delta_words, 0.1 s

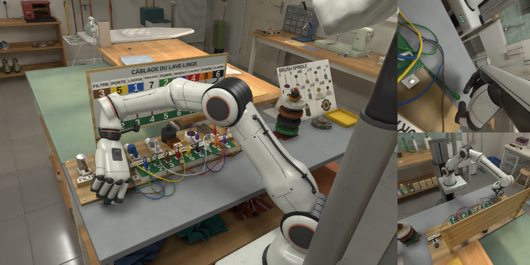R -270 692 724, -44 89 -11, 57 19 -80, 12, tips 24 43 155, 25 91 156, 9 62 105, -14 57 94, -30 55 85. Base. Camera 727, 3 51 86, 100 -6 0

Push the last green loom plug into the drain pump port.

R right 1 down 4 near 2 tipaway 0 close 1t500500500i500501500m500500500r500500500l500500500 B500500500
